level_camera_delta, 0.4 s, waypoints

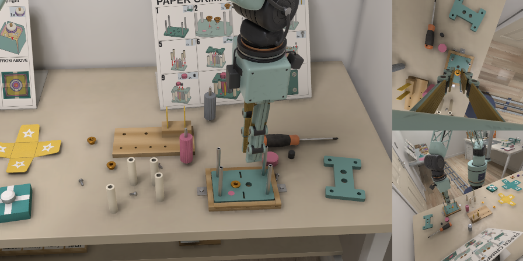R 116 742 852, 0 100 1, 18 1 -98, 21. Base. Camera 869, 0 63 77, 100 0 0

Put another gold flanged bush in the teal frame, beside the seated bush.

R500567499498500500492 B500500500
